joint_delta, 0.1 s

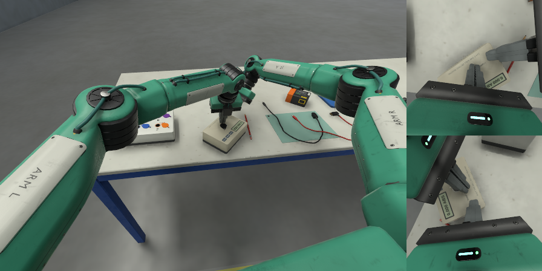R joints 94 38 -110 57 -40 84 -103, 703 -283 926, -24 57 -79, 92 39 0, 0. L joints 94 -22 -104 43 93 -75 59, 666 -244 925, 23 -3 -97, -12 -99 0, 2. Torso joints 594. Camera 134 -24 1389, 69 -18 -70, -25 -97 0

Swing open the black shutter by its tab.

R498499499500498496500500 L510496479496511475657504 T499
